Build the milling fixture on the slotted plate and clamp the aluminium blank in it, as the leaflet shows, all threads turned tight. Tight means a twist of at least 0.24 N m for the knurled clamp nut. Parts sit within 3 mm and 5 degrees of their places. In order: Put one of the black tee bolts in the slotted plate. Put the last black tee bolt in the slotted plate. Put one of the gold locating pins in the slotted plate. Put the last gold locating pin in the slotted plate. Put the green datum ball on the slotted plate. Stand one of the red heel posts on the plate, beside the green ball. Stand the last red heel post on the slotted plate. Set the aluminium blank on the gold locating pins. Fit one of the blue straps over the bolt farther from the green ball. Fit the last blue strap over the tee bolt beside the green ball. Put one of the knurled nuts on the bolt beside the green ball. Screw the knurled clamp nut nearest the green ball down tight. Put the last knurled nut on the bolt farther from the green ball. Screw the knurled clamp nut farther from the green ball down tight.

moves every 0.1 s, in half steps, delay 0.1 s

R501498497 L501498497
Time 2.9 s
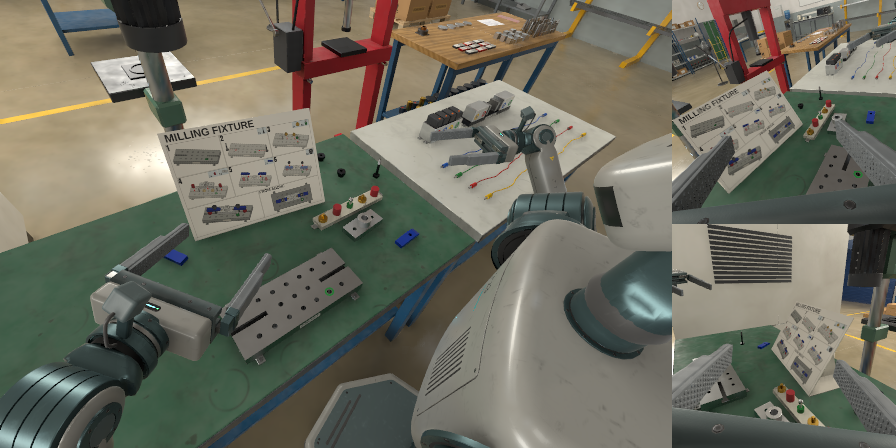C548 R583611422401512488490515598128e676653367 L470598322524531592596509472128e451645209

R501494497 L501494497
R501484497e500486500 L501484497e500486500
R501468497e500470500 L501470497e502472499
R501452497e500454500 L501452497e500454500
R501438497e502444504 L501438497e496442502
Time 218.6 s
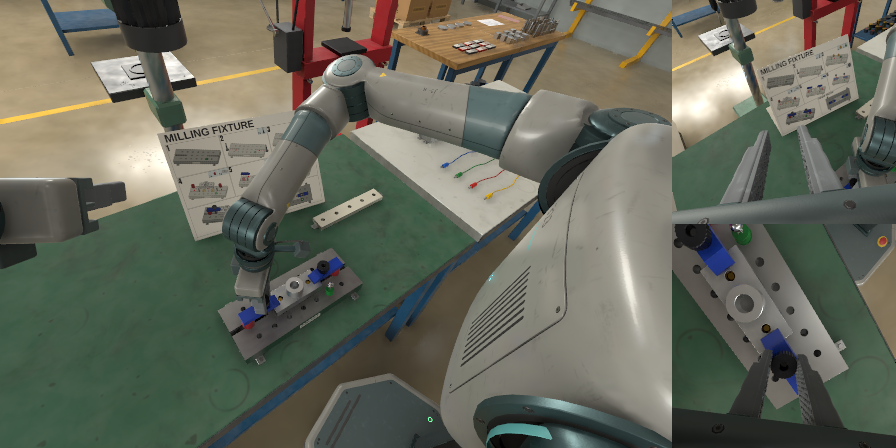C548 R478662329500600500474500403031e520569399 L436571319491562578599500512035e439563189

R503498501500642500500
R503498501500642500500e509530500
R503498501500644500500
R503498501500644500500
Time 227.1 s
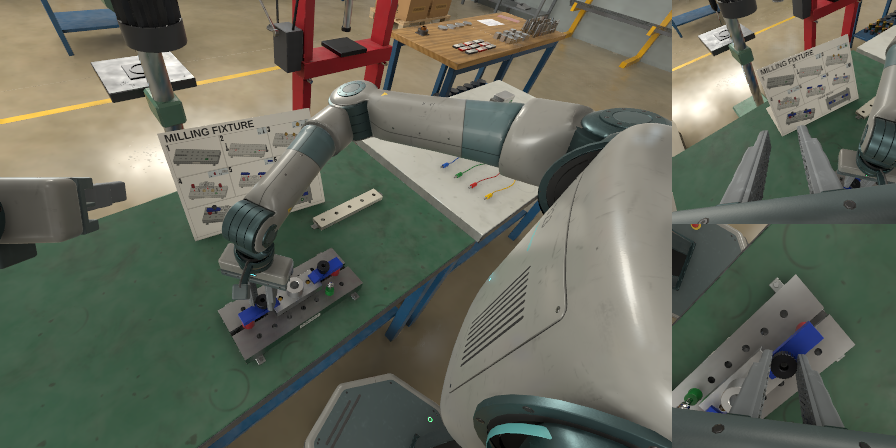C548 R478662329500600500409500541031e524580400 L436571319491562578599500512035e439563189

R503498501500646500500
R503498501501646502500
R503498501501646502500
R503498501501646502500
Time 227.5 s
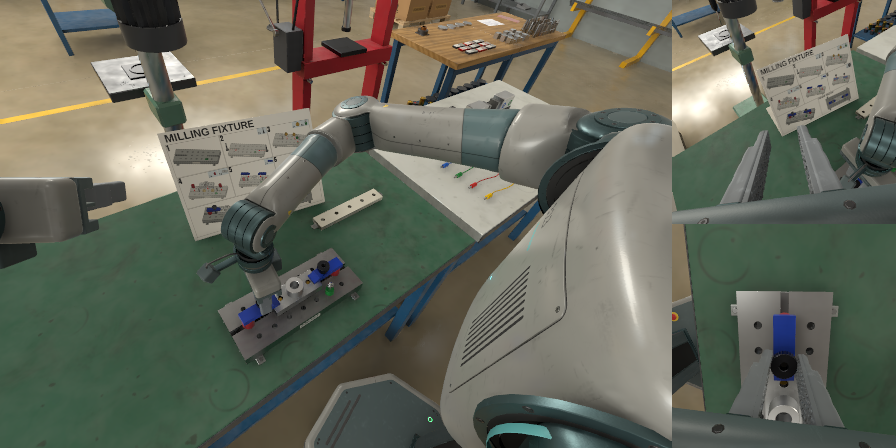C548 R478662329500600500469500595031e526588399 L436571319491562578599500512035e439563189

R503498501501646502500e516542492
R503498501501644502500
R503498501500644500500
R503498501500644500500
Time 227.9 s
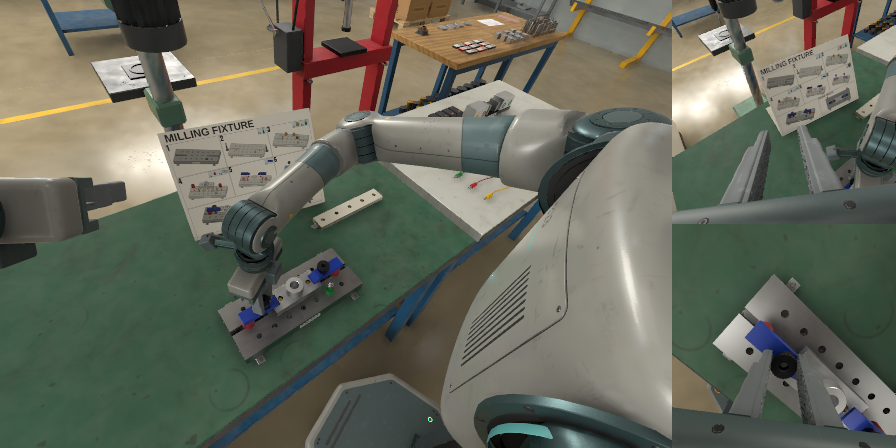C548 R478662329500600500548500588031e529595397 L436571319491562578599500512035e439563189

R503498501500646500500
R504498500501646502500
R504498500501646502500
R504498500500646500500
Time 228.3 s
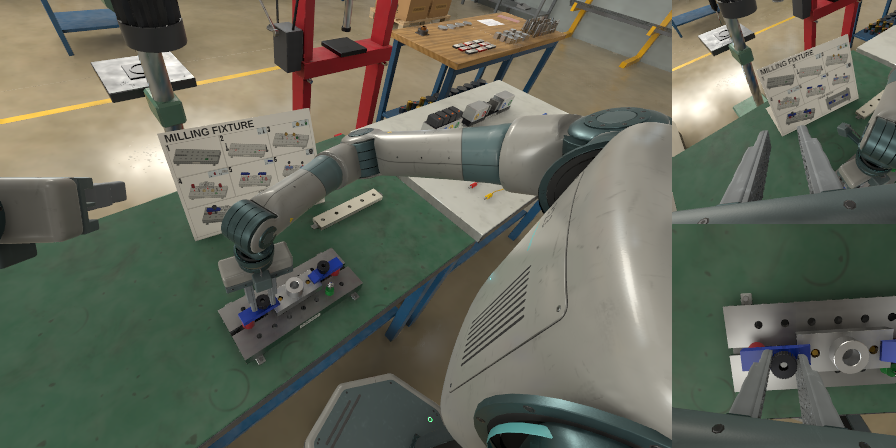C548 R478662330500600501597500525031e532604394 L436571319491562578599500512035e439563189

R503498501498634501500
R503498501498594501500
R502498499500552500500
R502498499500520500500
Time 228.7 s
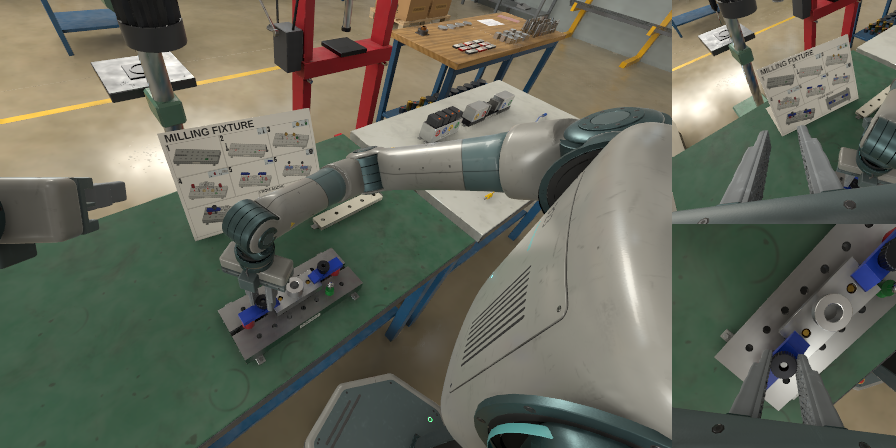C548 R478662330500600500594500466031e535611391 L436571319491562578599500512035e439563189

hold
hold
hold
R504498500500500500512
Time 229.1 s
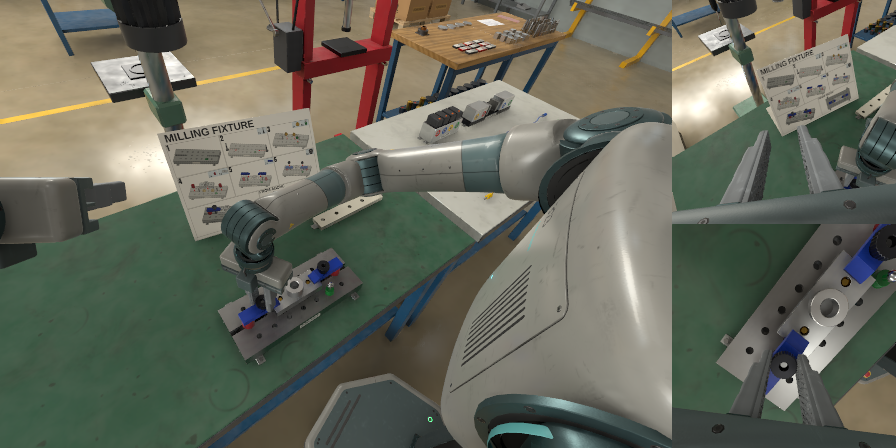C548 R478663329500600500593500463031e535611390 L436571319491562578599500512035e439563189

hold
hold
hold
R503498501500490500500
R503498501500450500500e490474516
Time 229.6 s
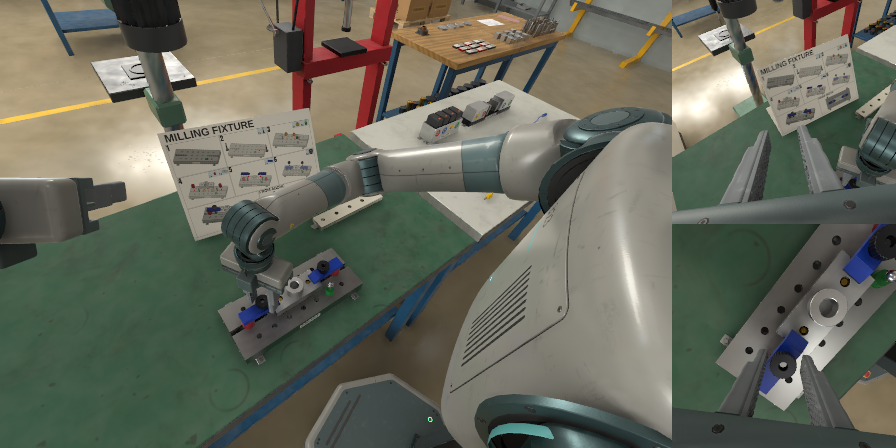C548 R479662329500600500593500463043e535611390 L436571319491562578599500512035e439563189

R503498501500406500500
R503498501500374500500
R503498501498360501500
R503498501498356501500
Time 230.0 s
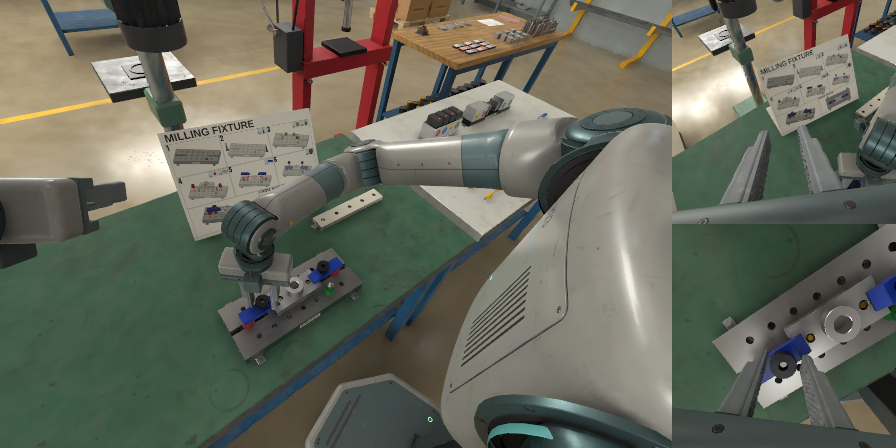C548 R478663329500600501599500513043e532604394 L436571319491562578599500512035e439563189

R503498501498356501500
R503498501500354500500
R503498501500354500500
R503498501500354500500
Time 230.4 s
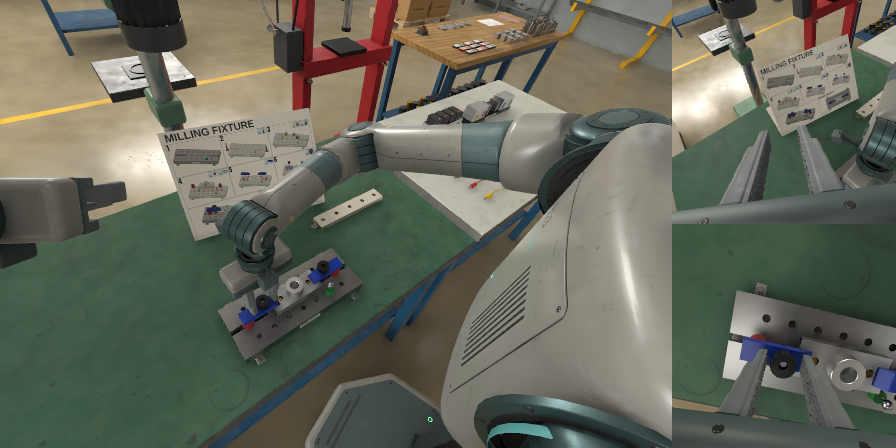C548 R478663329500600500558500581043e529595397 L436571319491562578599500512035e439563189

R503498501500356500500
R503496501500356500500
R504498500500354500500
R502498499500354500500
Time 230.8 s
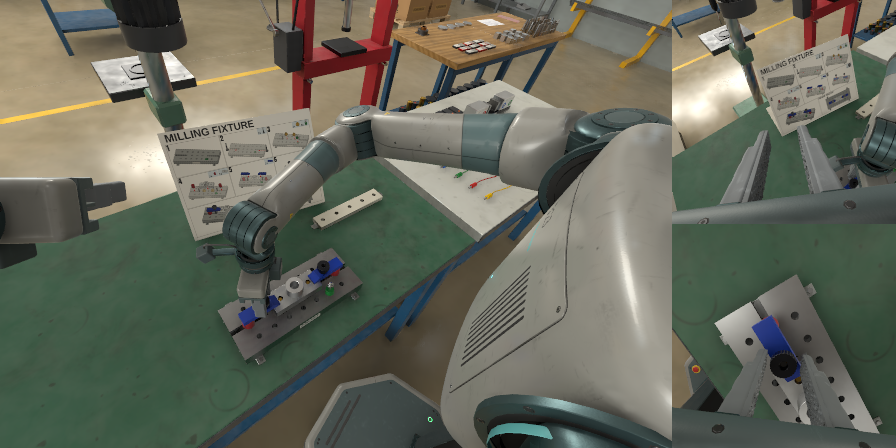C548 R478663330500600501480499598043e526588399 L436571319491562578599500512035e439563189

R503498501500354500500
R503498501499356498500e481452502
R503496501499356498500
R504498500500354500500
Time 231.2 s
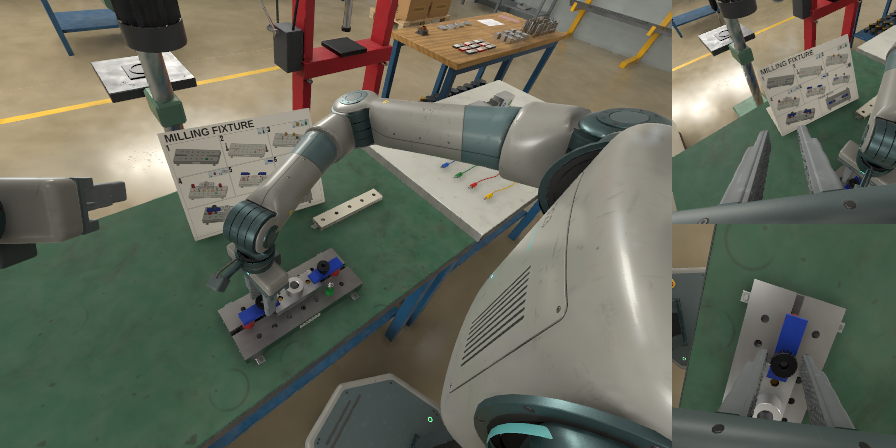C548 R478663330500600500415500552043e524580400 L436571319491562578599500512035e439564189

R504498498500354500500
R504498498500354500500
R502498499500354500500
R503498501500354500500
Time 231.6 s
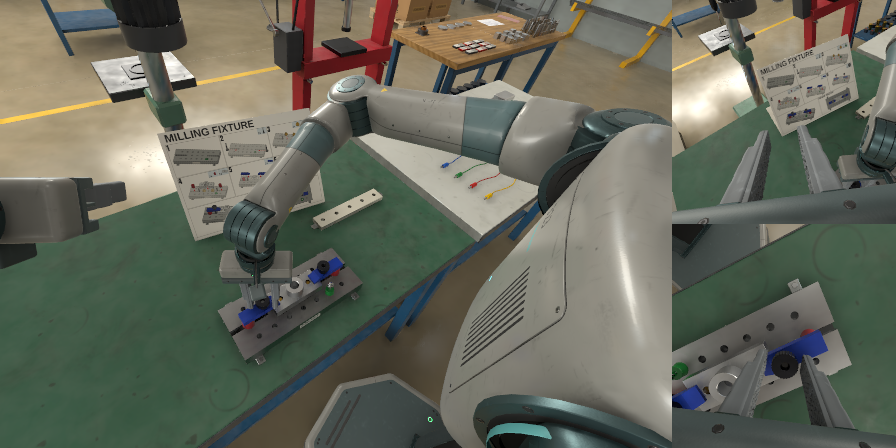C548 R478663329500600500404500473043e521574400 L436571319491562578599500512035e439564189

R503498501500354500500
R503498501500356500500
R503498501502356499500
R503498501500354500500
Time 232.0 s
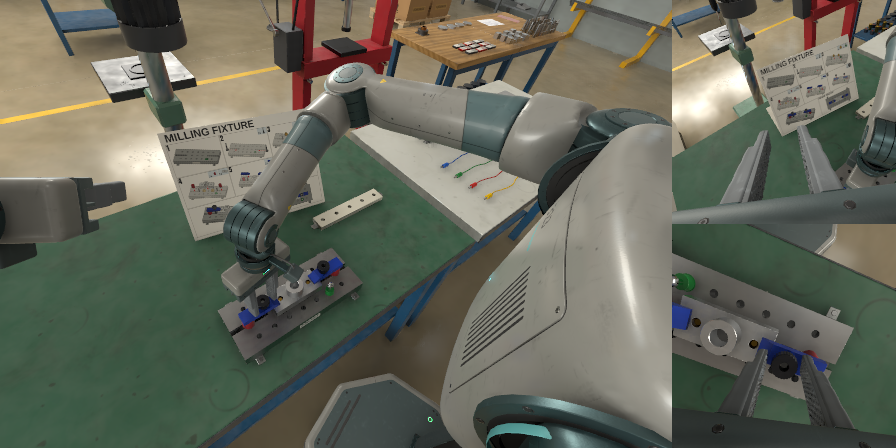C548 R478663329500600500454500411043e519568399 L436571319491562578599500512035e439564189

R504498500500354500500e488466492
R503496501500354500500
R503498501500364500500
R503498501500404500500
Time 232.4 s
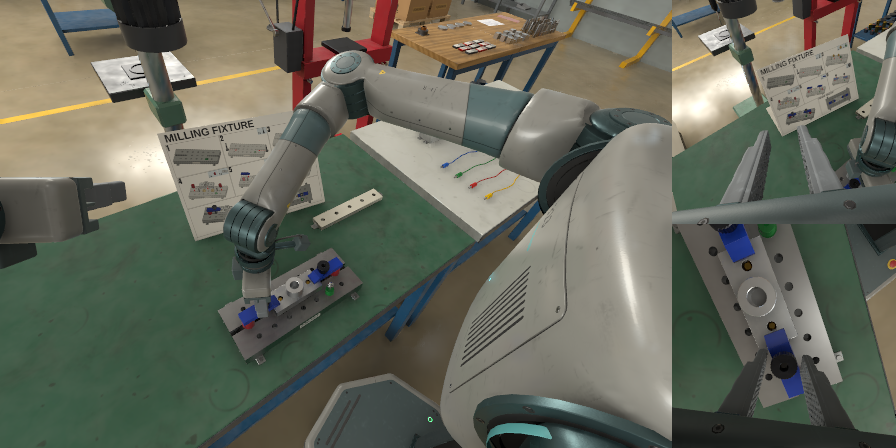C548 R478662329500600500534500406043e518563398 L436571319491562578599500512035e439563189

hold
hold
hold
hold
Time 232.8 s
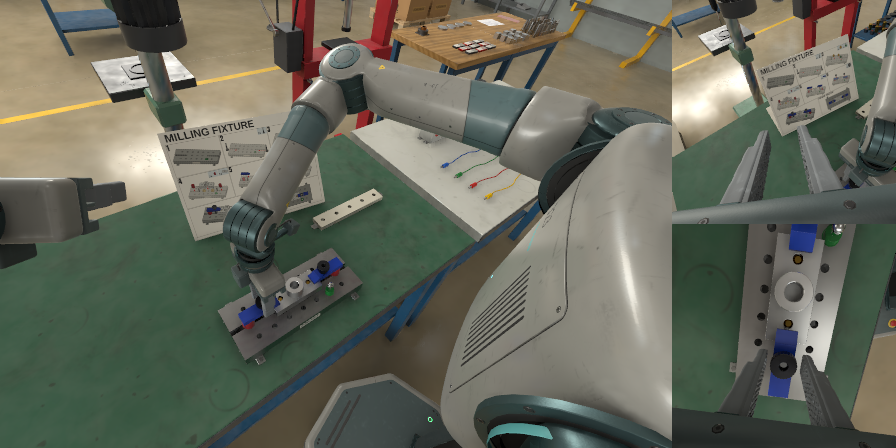C548 R478663329500600500562500421043e517562398 L436571319491562578599500512035e439563189

R503498501500500500460
R503498501500500500460
R503498501500500500470
hold
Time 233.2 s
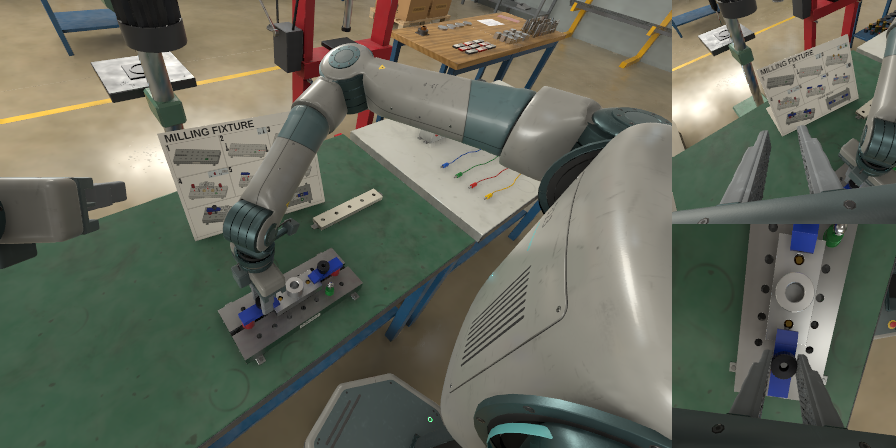C548 R478663329500600500562500422031e517562398 L436571319491562578599500512035e439563189

R503498501501510502500
R503498501501550502500
R503498501501592502500
R503498501500624500500
R503498501500638500500e509528505
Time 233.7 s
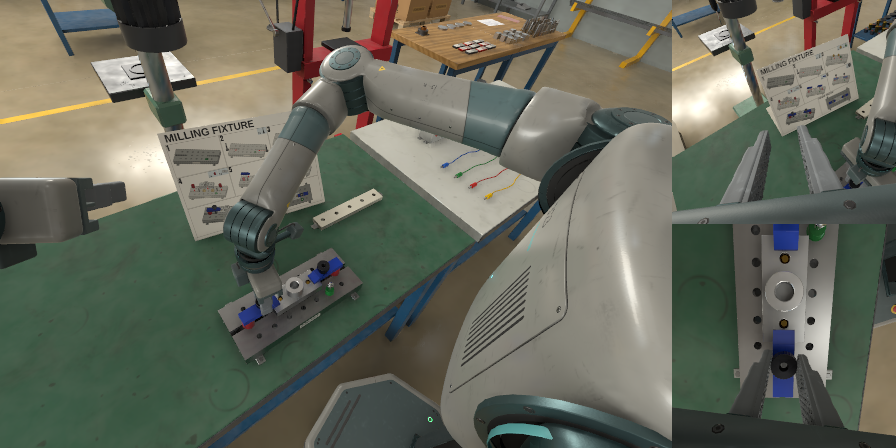C548 R479663329500600500535500406031e518565398 L436571319491561578599500512035e439563189

R503498501500642500500
R503498501500644500500
R503498501500644500500
R503498501500644500500
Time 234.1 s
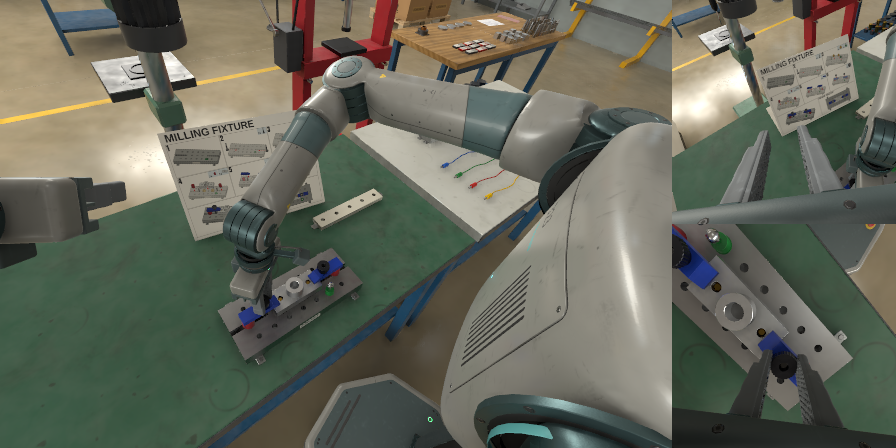C548 R479663329500600500458500409031e520569399 L436571319491561578599500512035e439563189

R503498501500644500500
R503498501500644500500e509530500
R503498501500644500500
R503498503500644500500
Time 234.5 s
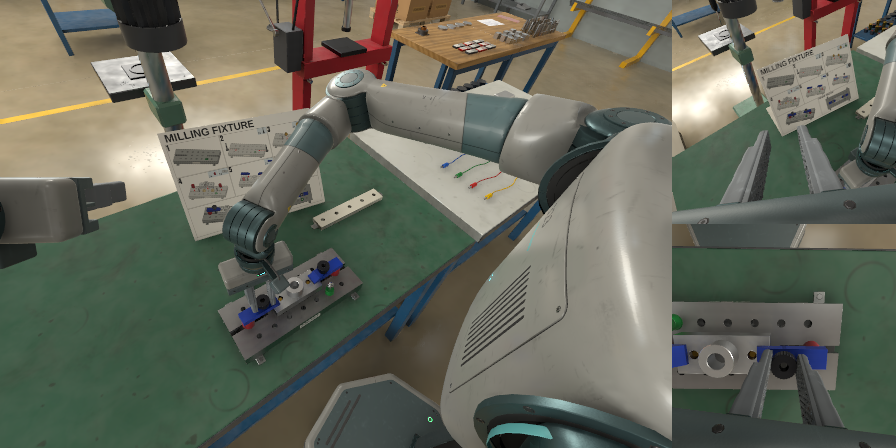C548 R478663329500600500405500468031e522575400 L436571319491562578599500512035e439563189

R503498503500644500500
R503498503500644500500
R503498501500644500500
R504498500500644500500
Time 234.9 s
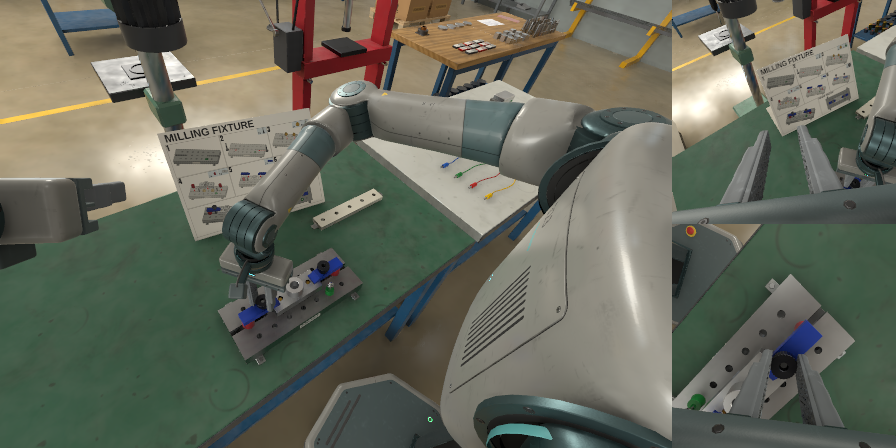C548 R478663329500600500412500547031e524581400 L436571319491561578599500512035e439563189

R504498500500644500500
R505498502500644500500
R505498502500644500500
R505498502500644500500
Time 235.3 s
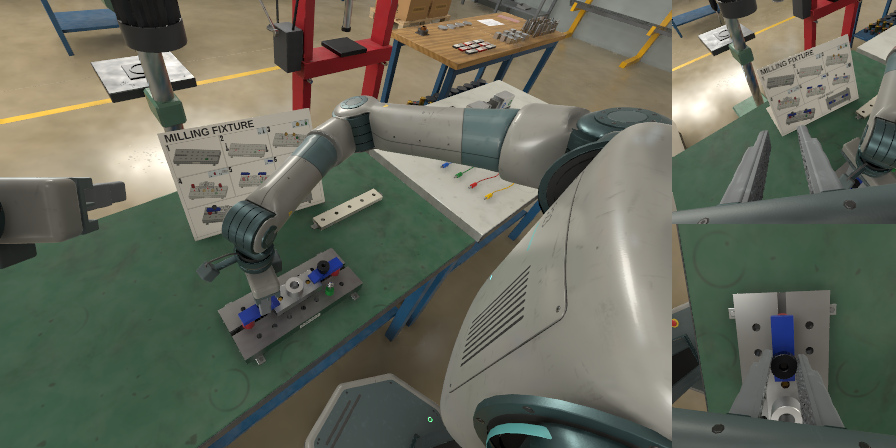C548 R478663329500600500473500596031e527589399 L436571319491562578599500512035e439563189

R504498500500646500500
R503500501501648502500e515544489
R503500501501648502500
R501500502500646500500
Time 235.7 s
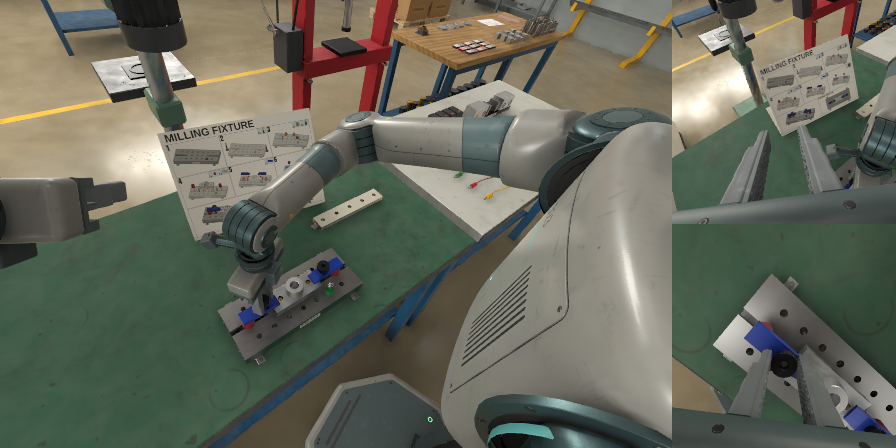C548 R479663329500600500551500586032e530596397 L437571319491562578599500512035e439563189

R503500501500646500500
R503500501500644500500
R504500500500646500500
R504500500500636500500
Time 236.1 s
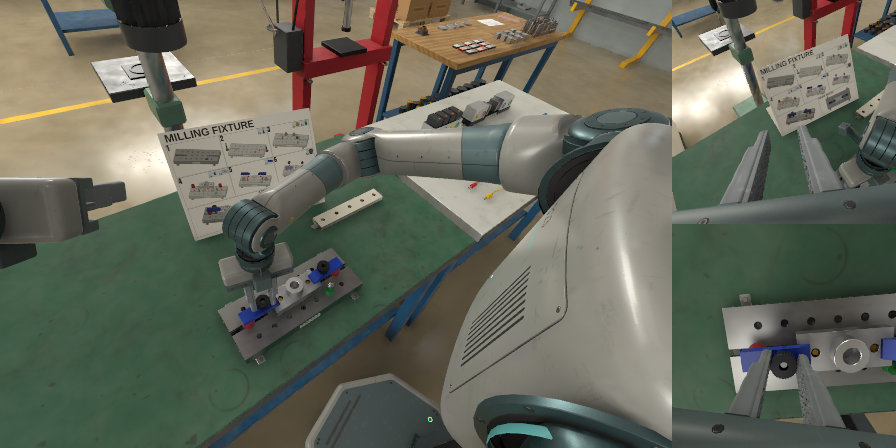C548 R478663330500600500597500522032e533605394 L436571319491562578599500512035e439563189

R504500498500596500500
hold
hold
hold
